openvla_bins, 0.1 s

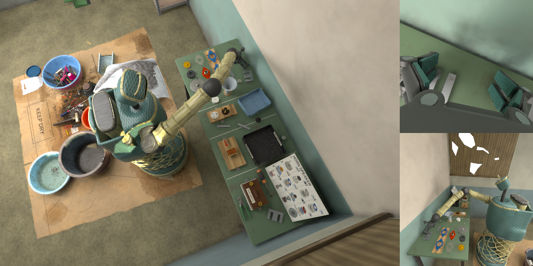R 358 -594 1887, 53 -2 85, 48 83 -28, 110. Base. Camera 1648, -3 -31 -95

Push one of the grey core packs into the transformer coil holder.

127 125 119 128 128 128 254 128 128 128
